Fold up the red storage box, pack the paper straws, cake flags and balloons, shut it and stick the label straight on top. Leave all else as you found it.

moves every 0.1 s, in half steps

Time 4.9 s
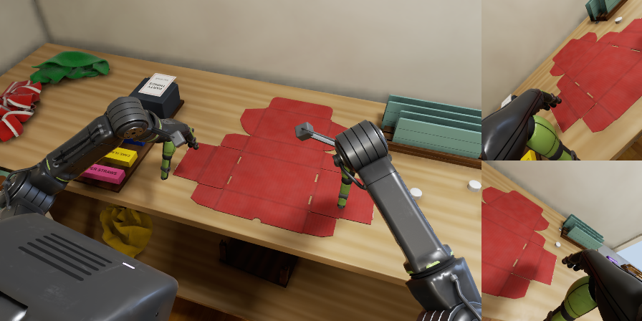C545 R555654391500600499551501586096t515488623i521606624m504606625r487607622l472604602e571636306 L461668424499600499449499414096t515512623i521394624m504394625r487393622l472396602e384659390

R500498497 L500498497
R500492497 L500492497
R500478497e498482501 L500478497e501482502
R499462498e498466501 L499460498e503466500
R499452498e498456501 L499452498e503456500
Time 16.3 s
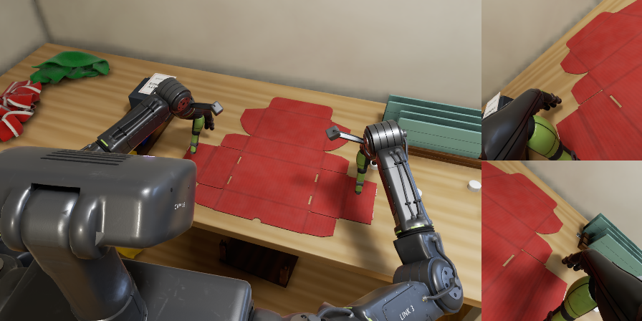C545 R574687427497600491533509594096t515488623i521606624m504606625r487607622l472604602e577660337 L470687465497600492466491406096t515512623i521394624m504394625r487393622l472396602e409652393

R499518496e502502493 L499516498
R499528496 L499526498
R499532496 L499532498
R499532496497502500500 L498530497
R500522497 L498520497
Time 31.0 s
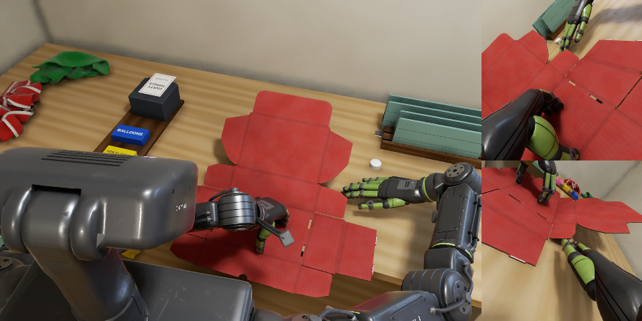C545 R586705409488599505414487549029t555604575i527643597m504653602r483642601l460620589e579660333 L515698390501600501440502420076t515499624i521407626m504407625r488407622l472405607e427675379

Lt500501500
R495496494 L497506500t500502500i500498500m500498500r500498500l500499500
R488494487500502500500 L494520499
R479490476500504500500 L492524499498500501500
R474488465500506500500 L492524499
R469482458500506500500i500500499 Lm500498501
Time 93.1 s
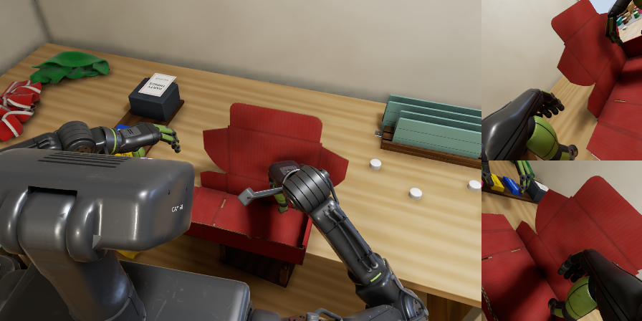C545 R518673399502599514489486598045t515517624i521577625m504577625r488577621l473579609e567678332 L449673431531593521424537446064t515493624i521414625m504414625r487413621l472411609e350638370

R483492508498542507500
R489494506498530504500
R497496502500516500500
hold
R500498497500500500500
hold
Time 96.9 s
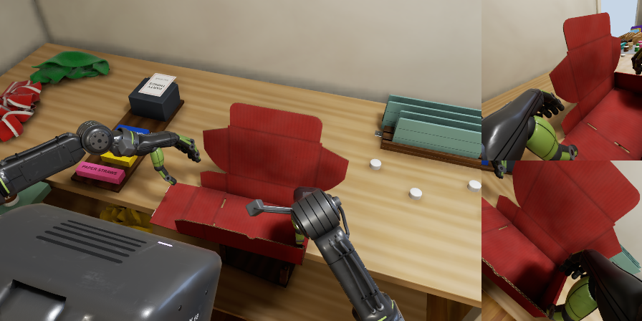C545 R528677384502600504515496599060t515509624i521584625m504584625r488585621l472587609e563676311 L461674424549586482436521426064t515493624i521414625m504414625r487413621l472411609e365639365

R471516549494488502500 L449502543458476487500
R472522546494490502500 L457508539458476487500
R481544534496492501500 L486514528467482489500
R488566521498494501500 L512520513481488494500
R496576508498498501500 L530520503492494499500
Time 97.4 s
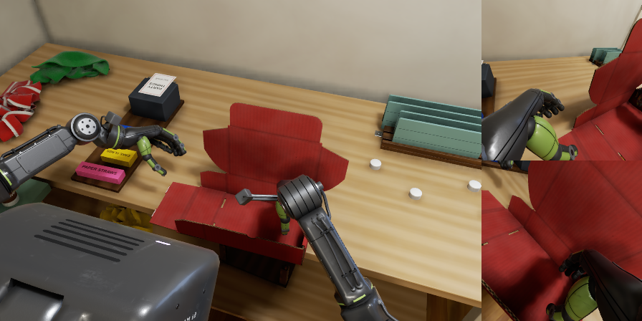C545 R522688395501600498506502600060t515509624i521584625m504584625r488585621l472587609e557676315 L454678433562571467452500412064t515493624i521414625m504414625r487413621l472411609e368641366

R500568500 L532516496
R502550496 L522510496500500500500e512500509
R500532497 L512506496
R500518497 L515512494
R500516497 L528526487
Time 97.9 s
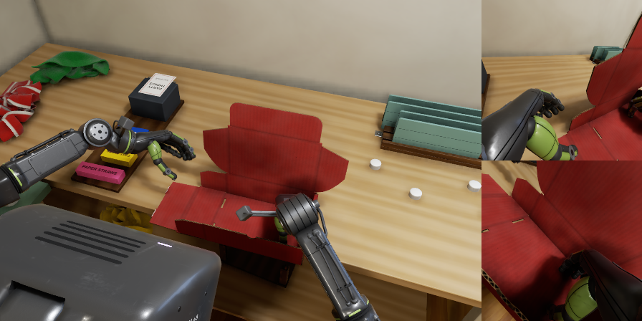C545 R522699395501600499506501600059t515509624i521583625m504584625r488585621l472587609e556681311 L460681432562571466453499412064t515493624i521414625m504414625r487413621l472411609e370642368

Rt500500501 L538538484
L541542482
Ri500502501 L529530471
Rm500502501 L518518457500498500500
R501518494 L508504447501492502500
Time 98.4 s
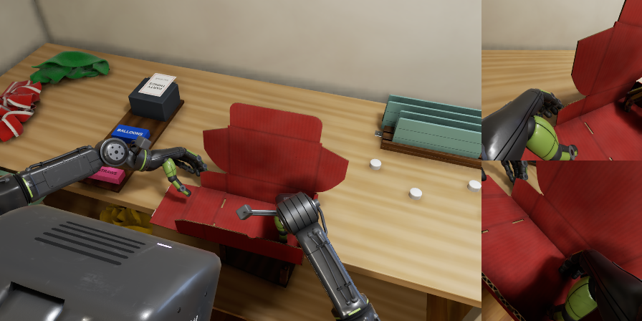C545 R522699395500600499506501600059t515508624i521582626m504584625r488585621l472587609e555681311 L468690425562571467453499412064t515493624i521414625m504414625r487413621l472411609e372645368

Ri500504500m501502501 L506498441501488502500
L512496446506488501500e472466486
Rt500501500 L518498454510488500500i501502500
Ri500503499 L523500460513490500500
Rm500502500 L527502465514490502500
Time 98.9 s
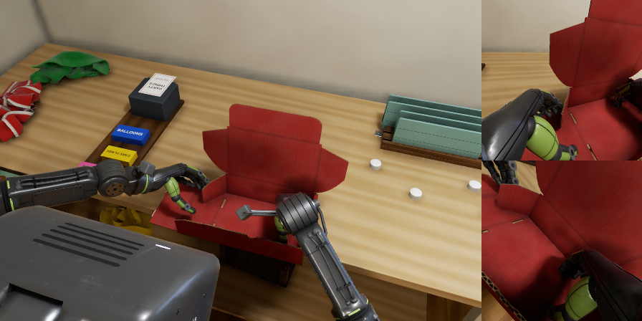C545 R522699395500600499506501600061t515509624i521586625m504584625r488585621l472587609e555681311 L471690412565573479463505407065t515493624i521413625m504414625r487413621l472411609e366640365

Ri501500500 L529502469517490502500e502548489
Ri500498501m500503501 L531504472518488501500e508562487
Rt500502500 L539506476521484502500i501502500e519574488
Ri500498500 L553506478526480501500e541588495
Ri500497500 L560508487528474501500e559594499
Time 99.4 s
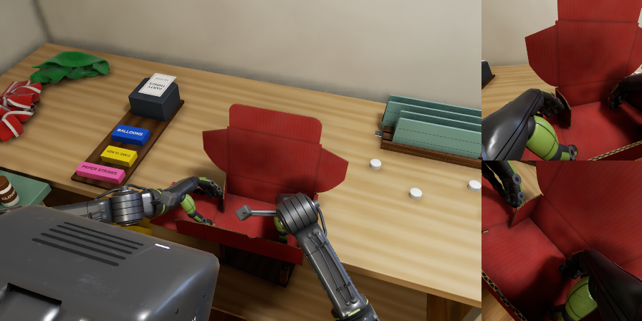C545 R522699395500600499506501600061t515509624i521586626m504584625r488585621l472587609e555681311 L481692406565576501475522406064t515493624i521414625m504414625r487413621l472411609e370657363

Rt500502501 L563510498530472503500i500501500e576590501
L560508507527472503500e581576502
Rt500502501 L551508515521476504500e574558502
L524504509i500499500
L489498498497504502500
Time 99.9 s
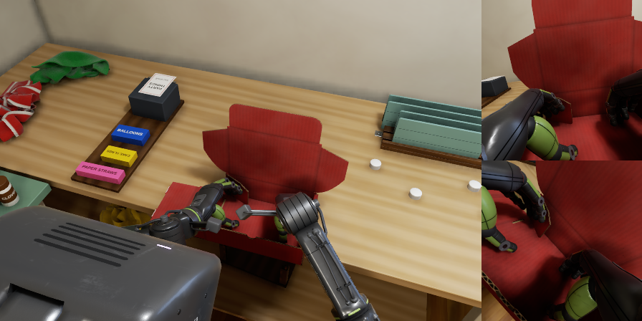C545 R522699395500600499506501600060t515509625i521584626m504584625r488585621l472587609e555680312 L494693408560575529494541409063t515493624i521416625m504414625r487413621l472411609e387674363

Rm500501501 L457484489486516505500i500498500
Rt500507500i500496500m500498500 L441470484480522510500
Rt501513499i500493500m500496500 L435452483479522518500
Rt501516498i500492499 L436436485481520529500
L440436477480520537500
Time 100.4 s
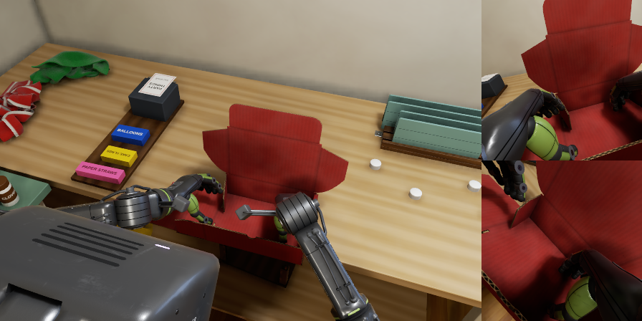C545 R521699395500600499506501600055t514512625i521581625m504583625r488585621l472587609e555681311 L478684404552585507474524406064t515493624i521414625m504414625r487413621l472411609e371654365

Rt501510499i500497500m500499500 L443450463474520542500
Rt501504500i500503500 L442462449469520543500
Rt501500500i500504500m500499500 L445476439469518543500
Rt500498500i500505500m500501500 L451492431477514532500
Rt500497501 L462512429486508518500
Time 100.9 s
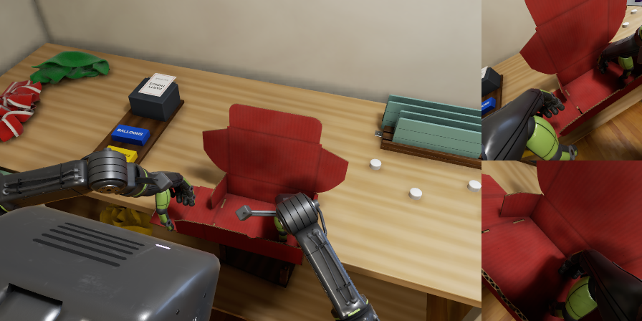C545 R522699395500600499506501600049t515516623i521579625m504582625r488585621l472587609e555681311 L462676389519596479457489410064t515493624i521414625m504413625r487413621l472411609e367640366

Rt500497501i500504501 L474530442
Rt500496501 L486546461e481500482
L498546491500500503500
Rt500495500i500504500 L506536518
L516522538
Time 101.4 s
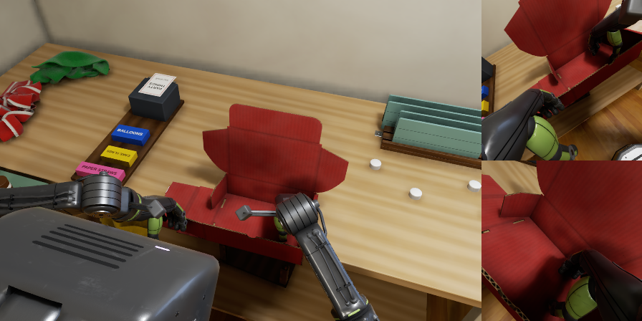C545 R521699395500600499506501600050t515516624i521580625m504583625r488585621l472587609e555681311 L458686381515596477457485411064t515493624i521414625m504414625r487413621l472411609e363641363

L523508550
Rt500495501 L533498551
L542494543
L553494528
L561496515
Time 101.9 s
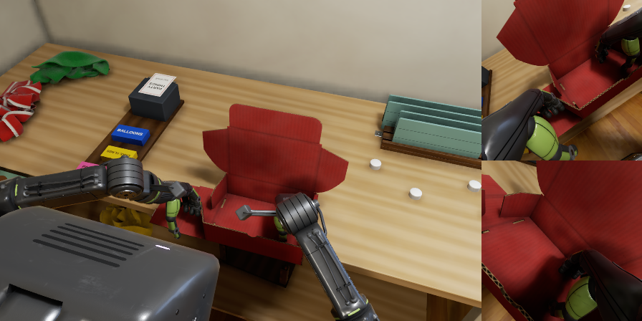C545 R521699395500600499506501600051t515516624i521581625m504583625r488585621l472587609e555681311 L467687393515596477456485411063t515493624i521415625m504414625r487413621l472411609e373644370

L562498496i500498500
L557498480
L549500466
L539502456
L524498465
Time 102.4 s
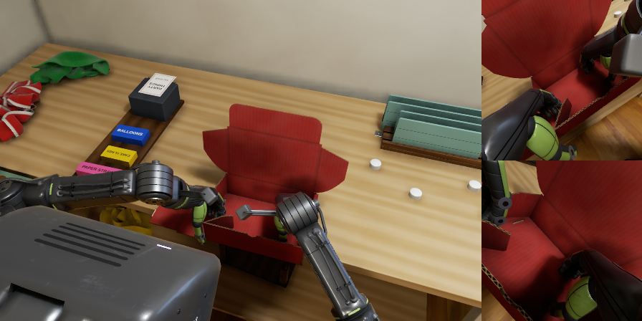C545 R521699395500600499506501600051t515516624i521581625m504583625r488585621l472587609e555681312 L481687387515596477457485411064t515493624i521413625m504414625r487413621l472411609e386648376

L510492483
L494482512
L477472540i500501500
L455464551i500502500e456468488
L437462549e442464479
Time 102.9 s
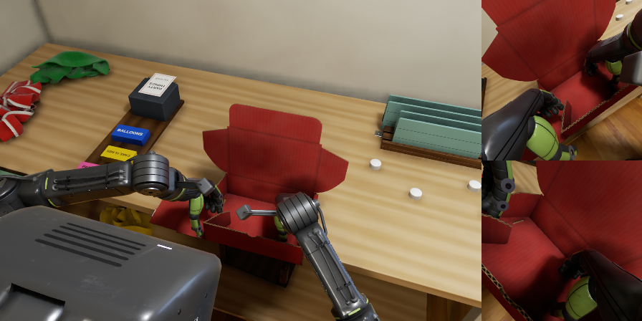C545 R522699395500600499506501600051t515516624i521581625m504583625r488585621l472587609e555681312 L477682392515596477457485411064t515493624i521413625m504414625r487413621l472411609e383645376

L418470541
L407486526
L415496516
L433500507
L460500503
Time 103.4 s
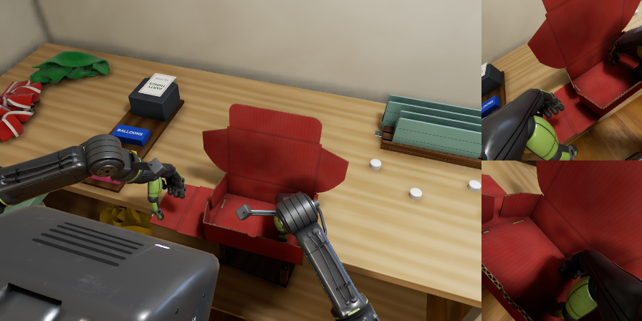C545 R521699395500600499506501600051t515516624i521581625m504583625r488585621l472587609e555681311 L455678399515596477457486411064t515493624i521414625m504414625r487413621l472411609e365639364

L486500501500500500500
L500500500
hold
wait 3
L503500500
L504500502
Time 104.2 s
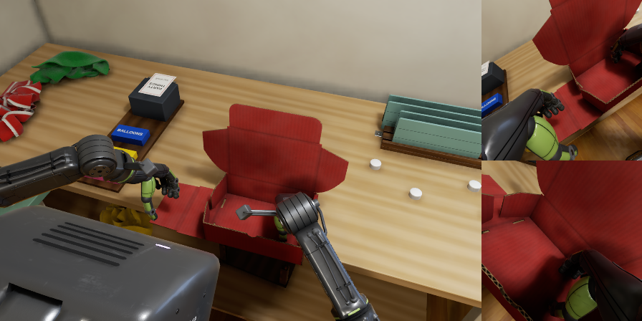C545 R521699395500600499506501600051t515516624i521581625m504583625r488585621l472587609e555681311 L453678399515596477457486411064t515493624i521414625m504414625r487413621l472411609e363638363

hold
hold
hold
L499502496510502497500
L496508495522504493500
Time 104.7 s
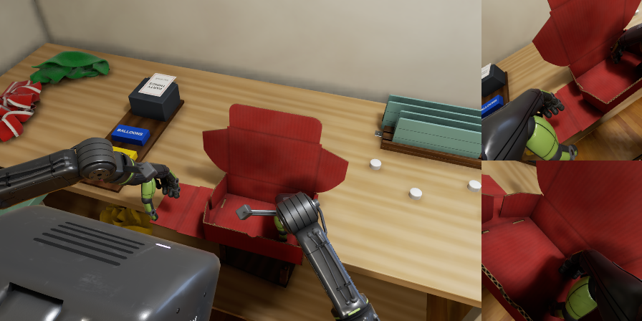C545 R522699395500600499506501600051t515516624i521581625m504583625r488585621l472587609e555681311 L453679399517597482455491411064t515493624i521414625m504414625r487413621l472411609e362638362

L491514492536504491500
L490518490544506489500
L489518488548508487500
L490518490549508486500
L490518490546508488500
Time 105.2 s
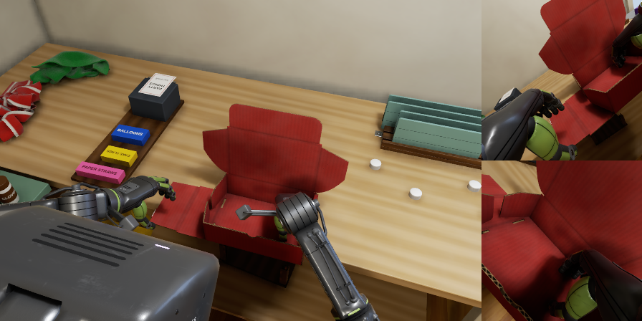C545 R521699395500600499506501600051t515516624i521582625m504583625r488585621l472587609e555681311 L450684398528594521452532419064t515493624i521414625m504413625r487413621l472411609e352636350

L493516490540508490500
L494518495537506490500
L496522498536506488500
L497528500535506487500
L504532502534506485500
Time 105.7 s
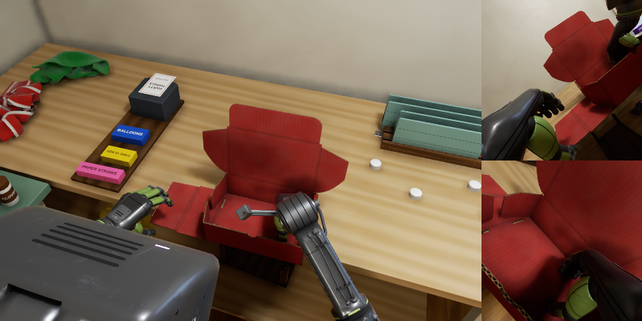C545 R521699395500600499506501600051t515516624i521582625m504583625r488585621l472587609e555681311 L449690398539579548453562437064t515493624i521414625m504413625r487413621l472411609e349638344

L510540510530506483500
L519544518524506485500
L525540526514504489500e526552518
L524526532508500494500
L520508530
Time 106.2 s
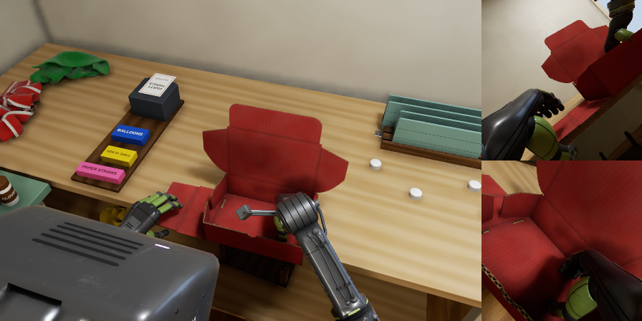C545 R521699395500600499506501600051t515516624i521582625m504583625r488585621l472587609e555681311 L454700404548566558458575449064t515493624i521414625m504414625r487413621l472411609e354651348

L515492524498500501500
L513468520492500509500
L513450518484502515500
L516446515480504517500t500499500
L521448514482506519500
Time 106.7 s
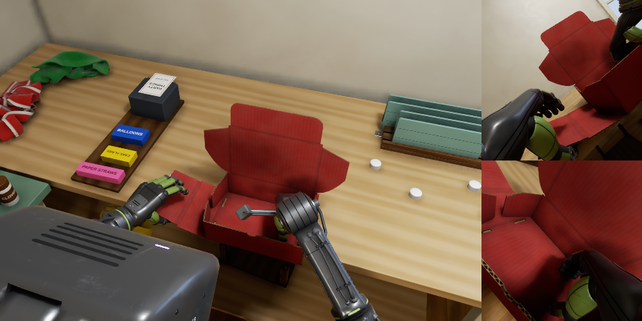C545 R522699395500600499506501600052t515516624i521583625m504583625r488585621l472587609e555681311 L457691409542577548450564442066t515495624i521414625m504414625r487413621l472411609e355646351

L525452514480510520500
L528454511479512518500t500497500
L534452509480516517500e519458536
L540452507483522518500t500496501
L550448503486528518500t499496501
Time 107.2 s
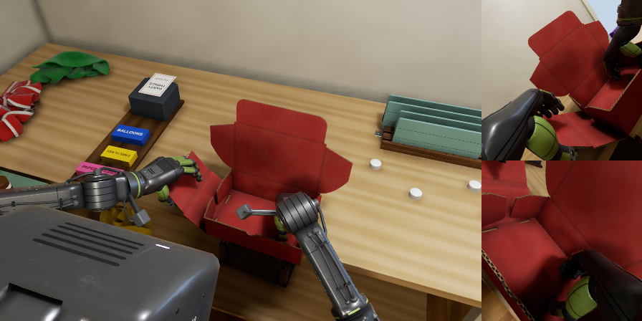C545 R522699396500600499506501600052t515517624i521584625m504584625r488585621l472587609e555681312 L465679411534590529431544442065t515494624i521414625m504414625r487413621l472411609e360636360

L558450497489536516500t499496501
L560456493491542512500t499496500
L557466493494544509500t500496500i500502500m500501500r500506500l500506500
L554476489498548504500t501492500i500506500m500503500e542492533
L554482485500552500500t501501500i500499500m501500500r500499500l500498500e543518531
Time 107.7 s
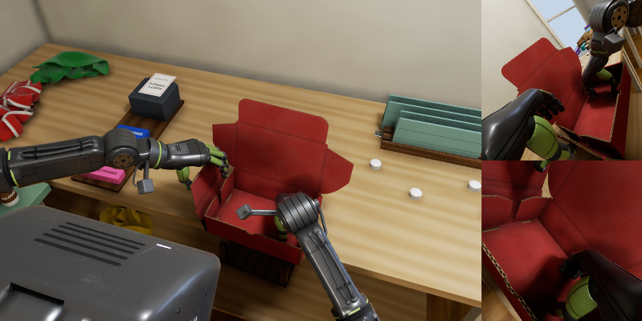C545 R522699396500600499506501600052t515517624i521584625m504584625r488585621l472587609e555681312 L480670409533594510410535473058t514490625i521418625m504415625r487418621l472416609e371628371

L552486483502554499500m500499500l501497500e547532530
L552488483504554499500t501504499l501498500
L549494486509552498500i500499500l500499500
L545504487512550496500
L542512489515546496500t500498500
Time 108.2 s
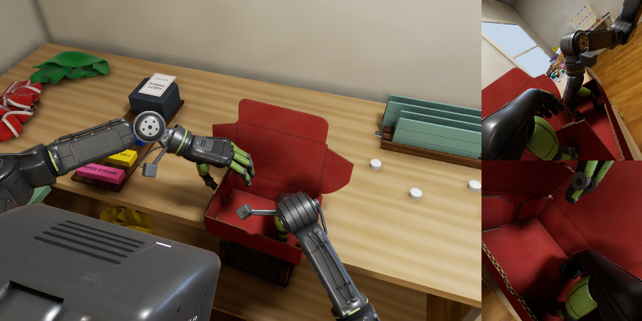C545 R522699396500600499506501600052t515516624i521584625m504583625r488585621l472587609e555680311 L493669406537593499409536520067t516496624i521414625m504414625r487414621l473411609e386636379

L537522490518542497500
L533530491520536500500t499495500
L526534491517528502500t499494501
L518530494512520503500t498494501e528506507
L510522497510512503500t498494501
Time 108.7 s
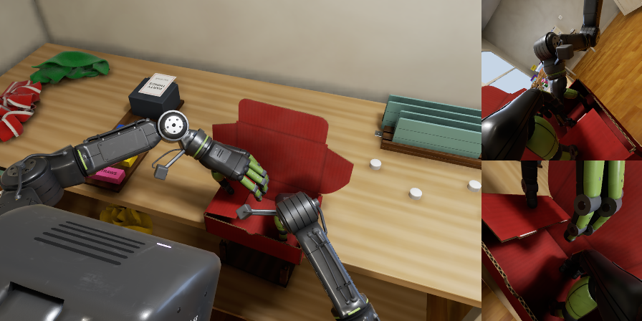C545 R522699396500600499506501600052t515516624i521584625m504583625r488585621l472587609e555680311 L499676404536593502418531548063t515492625i521414625m504414625r487414621l473411609e398640382

hold
hold
L500502497500500500500
hold
R502512493t501507500i500489500m500492500r500488500l500488500 Lt501491499i500511500m500511500r500510500l500509500
R502500493500504500500t502523496i500481498m500488499 Lt501492499i500505500m500503500r500506500l500506500
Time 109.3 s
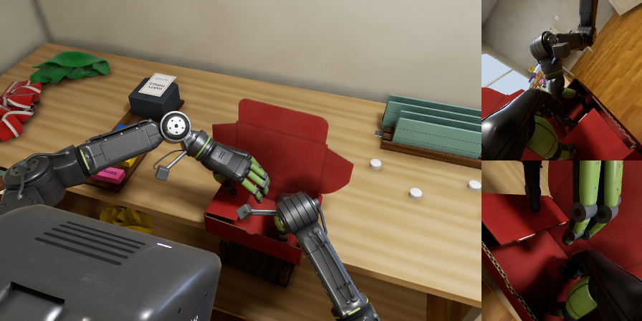C545 R522699396500600498506502600051t515517624i521583625m504582625r487582621l472583610e555680312 L499677404536593503419530550057t514489625i521416625m504416625r487416622l473414610e399640382

R504478495500510500500t504539487i500473495m500484497 Lt502475496i500513499m500507499r500506500l500505499
R504448495500512500500t504540483i500474493m501485497 Lt504460487i500522495m500512497r500504500l500504499
R500420493502512499500t498483505i500506503m500500502r500499500l500499500 Lt505459484i499525494m500516497
R492410486504508499500t497471510i500513504e509458533 Lt499519504i500494501m500500501
R490436487e517464522 Lt497538511
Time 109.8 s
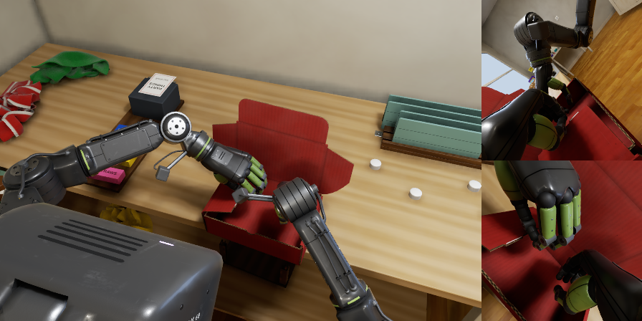C545 R521685394500600500515500599022t516532623i521568625m504570625r488573621l472575609e556675317 L499677404536593503419530550001t517451616i520438622m504432623r487424622l473422609e398640382

Lt497535509
Rm500501500 L500500500t499519502
R502498499 L500500500t500510500
Lt500505500
Lt500496499
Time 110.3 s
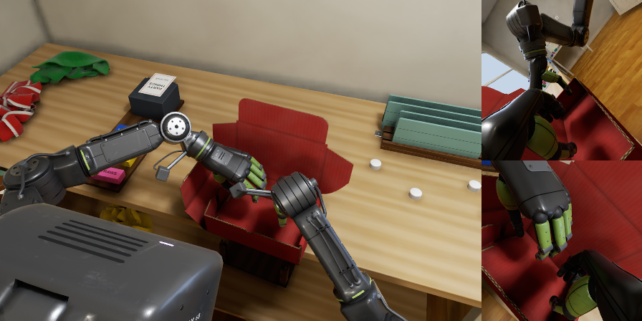C545 R521682394500600500515500599035t515522624i521572625m504572625r488573621l472574609e557673318 L499677404536593503419530550050t515490625i521425625m504425625r487424622l473423609e398641382

Lt500492499
Lt500493500
hold
R500494497
R500484493 L499496496
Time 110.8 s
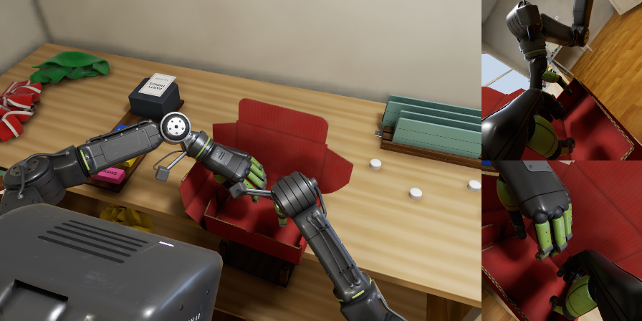C545 R521681394500600500515500599035t515522624i521572625m504572625r488573621l472574609e557673318 L499677404536593503419530550042t515482625i521425625m504425625r487424622l473423609e398641382

R486468478504502499500
R465452456509502498500e506484508
R439458445516500498500e506486508
R420478450525500496500e492500506
R405500469532500493500e482498513
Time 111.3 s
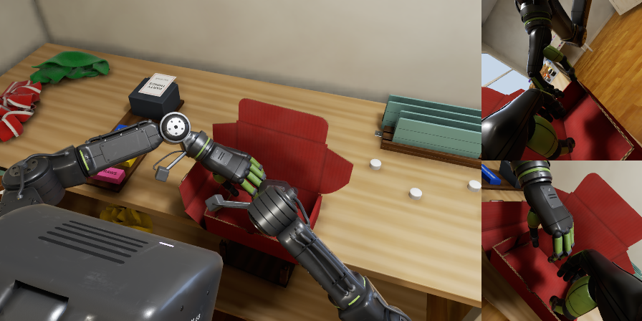C545 R509673384503599513516487598035t515522624i521572625m504572625r488573621l472574609e557671320 L499677404536593503419530550042t515482625i521425625m504425625r487424622l473423609e398641382

R399514495538502491500e480486523
R405524516540504493500e466496525
R419530528538506494500e452512519
R444536529531506495500
R475536524526504495500
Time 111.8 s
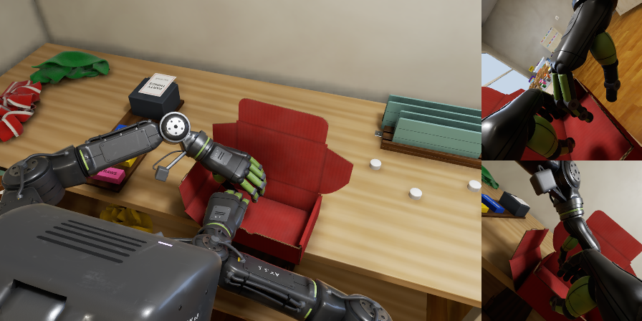C545 R487680390511589545518454587035t515522624i521572625m504572625r488573621l472574609e547672324 L499677404536593503419530550042t515482625i521425625m504425625r487424622l473423609e398641382

R498534514520500497500
R506532508518500497500
R508520504512500499500 L500496500500502500500
R506510501504500499500 L498494504499506498500
L492490513499510498500
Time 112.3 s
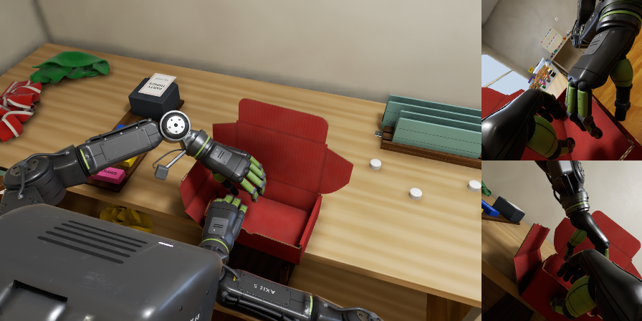C545 R487686393513582556517443580035t515522624i521572625m504572625r488573621l472574609e548676321 L499677404536593502419530551042t515482625i521425625m504425625r487424622l473423609e399641382

L486488525498514497500
R502498499 L474490529498514497500
L459494528499510498500
L451500524499504498500
L453508520
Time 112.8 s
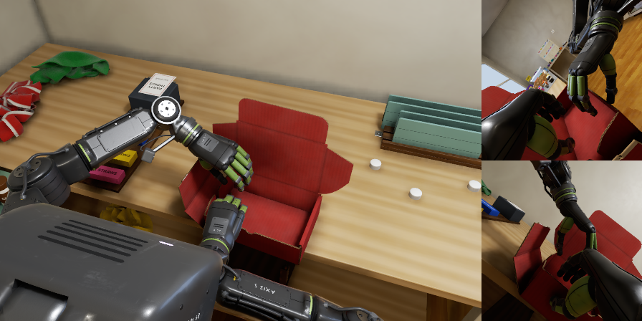C545 R487687393513582556517443580035t515522624i521572625m504572625r488573621l472574609e548676321 L491675412539592496426534558042t515482625i521425625m504425625r487424622l473423609e399642382

L465522513499500498500
L486532505e498512497
L502534499499502498500e502510496
L506528495498502497500
L505516496
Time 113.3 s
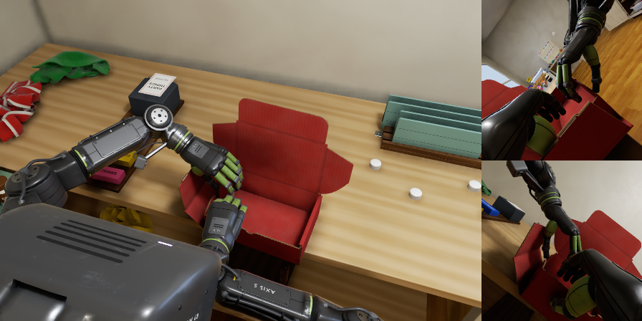C545 R488687393513582556517443580035t515522624i521572625m504572625r488573621l472574609e548676321 L486683414541591494427536558042t515482625i521425625m504425625r487424622l473423609e398645381

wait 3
R500498497
hold
L501496494
hold
hold
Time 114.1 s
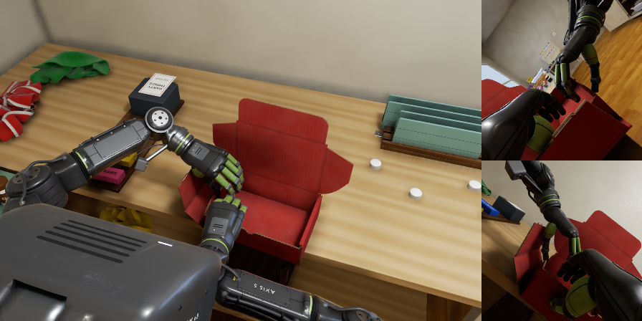C545 R487687393513582556517443580035t515522624i521572625m504572625r488573621l472574609e548676321 L487683413541591494427537558042t515482625i521425625m504425625r487424622l473423609e398645381

R500494497t500499500i500501500m500501500r500501500l500501500 L500494497t500501500i500498501m500499500r500499500l500498500
R500476497t500492500i500507500m500507500r500507500l500507500 L499478498t500511500i500489501m500489500r500489500l500489500
R503454498i500507500m500507500e505478516 L496456501
R518438497493498500500 L490436503l500494500
R536436495482498503500 L485426504i500498499l500498500
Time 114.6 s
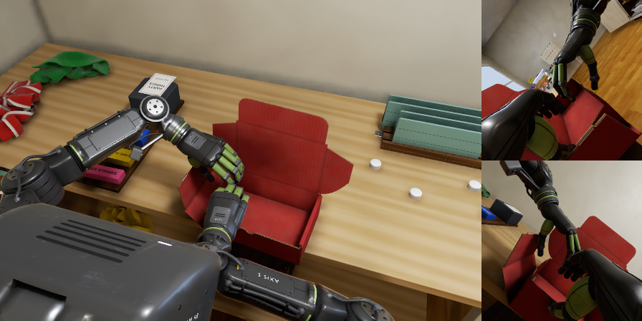C545 R490677393512584553517446583049t515514624i521579625m504579625r488579621l472581609e549672323 L485674414541591494427537558063t515492625i521414626m504414625r487414622l473412609e397642382

R564454492468498507500 L482430506
R586478491454496509500 L482442506
R592492494450496510500e556468485 L482452506500496500500
R586500496454496509500 L480460507498490501500
R568506501463496507500 L475470506492478503500e466482491
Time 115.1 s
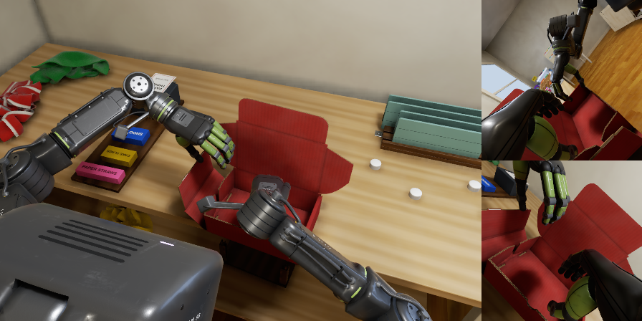C545 R511674391504599516517484597050t515514624i521579625m504579625r488580621l472581609e562664321 L480660417541591495424537554064t515493625i521414625m504414625r487413622l473411609e394636382

R553514511472498506500 L472482506486466505500
R542520519480500503500 L468490507483456508500
R536524521484500502500 L469494505482454509500
R530536517487500502500 L474496505483458508500
R526548515490500503500 L478496504486464505500
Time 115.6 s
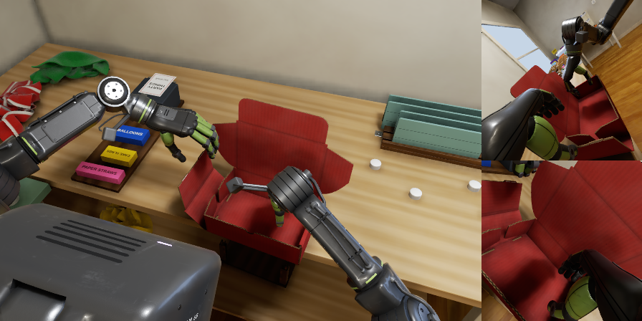C545 R521682395500600498516502599050t515514624i521579625m504579625r488580621l472581609e564662320 L471659419536593496408536515064t515493625i521414625m504414625r487413622l473411609e380633376

R517568510 L488500501492476503500
R507578502497502500500 L496506498497490502500
R503566498 L502522496
R500542497 L506536495e499506498
R500524497 L510546493e503512500
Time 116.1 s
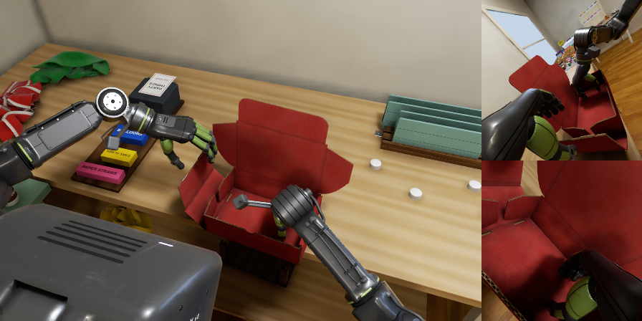C545 R522698396500600495517505598050t515514624i521579625m504579625r488580621l472581609e564669316 L471665419535594496407535507064t515493625i521414625m504414625r487413622l473411609e377634374

R500516497 L510548493
R502512499 L513546490
R500514497 L516536491
L525516486500504500500
R501516494m500502500 L536498481500510500500
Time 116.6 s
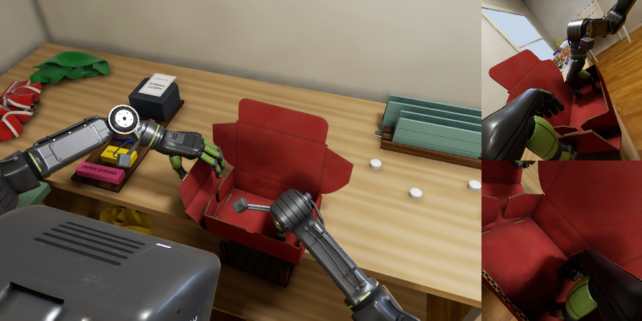C545 R522699396500600497517503598049t515514624i521578625m504578625r488580621l472581609e563670315 L475674416535594496407535508064t515493625i521414625m504414625r487413622l473411609e379638375

Ri500502501 L543484478500512500500
Ri501503501m501503501 L546480475500512500500
L546482475500514500500t501499500e532490516
Ri501504501 L548486474502514499500
Rm500502501 L548492474503516500500
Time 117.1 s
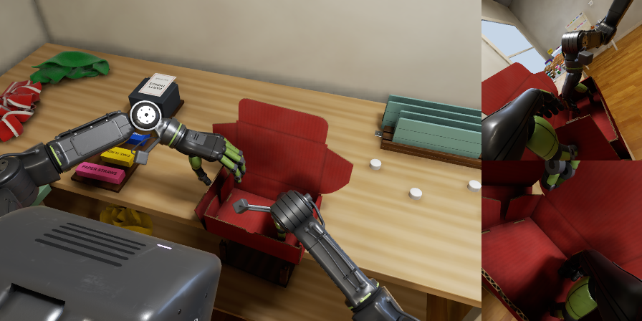C545 R522699396500600498517502598049t515514624i521577625m504579625r488580621l472581609e564671315 L488670409534594492409535521064t515493625i521414625m504414625r487413622l473411609e387637379

L548496477504518499500
Ri500505501 L545502487511524494500
L541512492517532492500
L536520495522534493500t500498499
Ri501506500m500502501 L529526496522532496500
